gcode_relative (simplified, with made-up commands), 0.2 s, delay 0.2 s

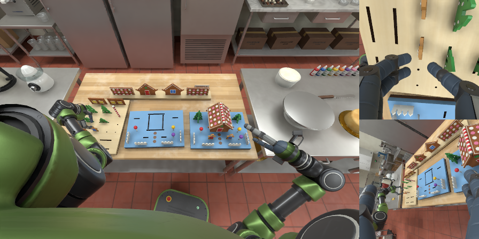R 416 -190 1269, 57 74 -36, 22 -56 -80, 126, tips 0 -75 146, 12 74 147, -12 74 147. L 400 685 967, -8 -2 -100, 98 19 -8, 24, tips 0 21 146, 12 -20 147, -12 -20 147. Base. Camera 98 20 1795, 50 13 -86, 26 -97 0

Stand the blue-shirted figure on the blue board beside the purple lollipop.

T2 G91 G1 X0.0 Y0.0 Z0.0 A0.0 B0.0 C0.0 S24.2
